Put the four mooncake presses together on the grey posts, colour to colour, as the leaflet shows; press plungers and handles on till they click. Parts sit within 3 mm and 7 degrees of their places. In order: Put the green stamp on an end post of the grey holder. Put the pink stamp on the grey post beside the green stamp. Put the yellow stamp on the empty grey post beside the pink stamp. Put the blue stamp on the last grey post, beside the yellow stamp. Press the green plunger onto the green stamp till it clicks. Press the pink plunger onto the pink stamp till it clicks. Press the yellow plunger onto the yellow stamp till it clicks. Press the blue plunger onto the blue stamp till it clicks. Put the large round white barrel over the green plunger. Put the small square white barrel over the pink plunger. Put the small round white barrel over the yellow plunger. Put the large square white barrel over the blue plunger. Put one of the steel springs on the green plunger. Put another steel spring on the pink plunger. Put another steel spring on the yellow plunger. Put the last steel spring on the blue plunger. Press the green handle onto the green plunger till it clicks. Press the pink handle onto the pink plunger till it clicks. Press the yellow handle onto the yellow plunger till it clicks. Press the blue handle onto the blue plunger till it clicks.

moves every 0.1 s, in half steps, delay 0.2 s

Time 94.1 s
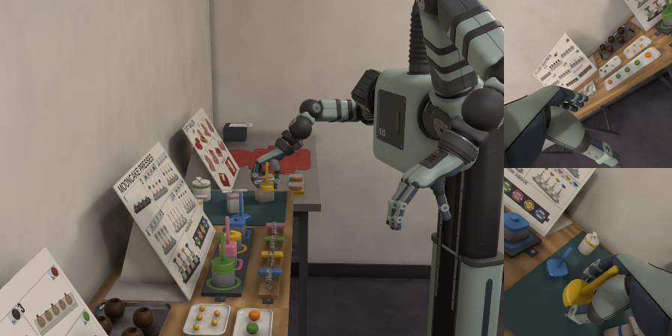C515 R507633689492597476401494509038t512508605i520557606m505559605r492535548e589585740 L567587490499600500597500524080t513510603i518411604m503411605r489410602e586497539

R495492453r499501500e429484499
Re478500495
Rt501522497i498490497
R504500502t501516498i498493498m500493498
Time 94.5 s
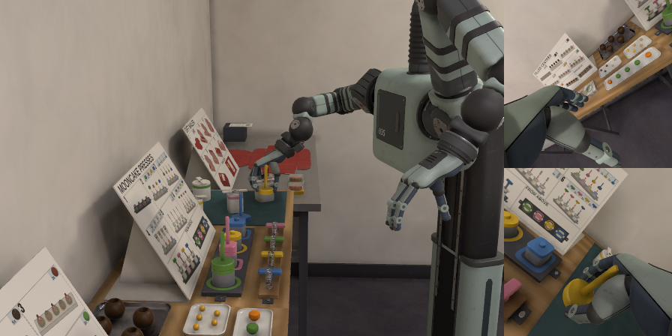C515 R506631675492597476401494509037t513508604i521557605m505559605r491536547e573580741 L566588490500600500597500524080t513510603i518411604m503411605r489410602e586497539

hold
Ri499492498
hold
hold
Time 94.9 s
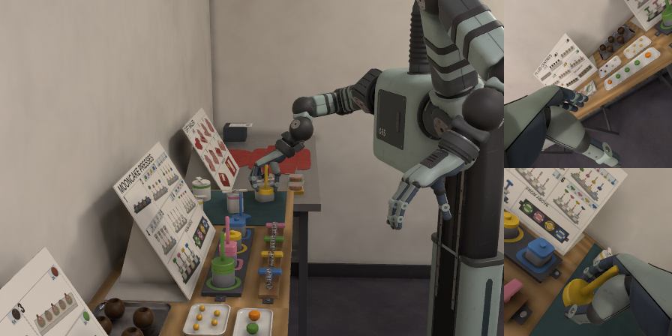C515 R506631675492597476401494509038t512508604i520558605m505559605r491536547e573580741 L567587490499600500597501524080t513510603i518411604m503411605r489410602e586497539

R498494488500496500500
R493490472500492500500
R484488459500488500500
R479490452500488500500
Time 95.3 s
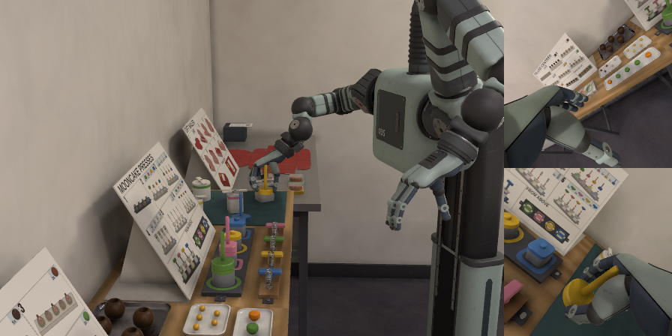C515 R505631673493597476400494507038t512508604i520557605m505559605r491536547e568575741 L567587490499600500597500524080t513510603i518411604m503411605r489410602e586497539

R478492448500488500500t502518498m500492497
R475492435500486500500t502521498i499490498m499491497
R470494416500482500500t502519498i499491498m499492497
R463498401500482500500t501522497i498490497m500490497
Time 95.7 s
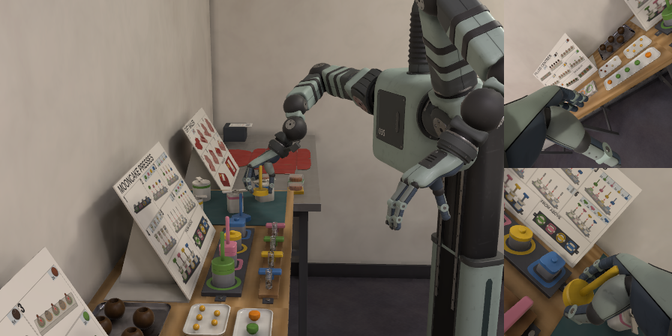C515 R501629663495597476400494499038t513508604i520557605m505559605r491536547e547551733 L567587490500600500597500524080t513510603i518411604m503411605r489410602e586497539

R461504395500484500500t501523497i498489497
R462510397500488500500
R466516404500490500500e431496394
R471520418m499490496
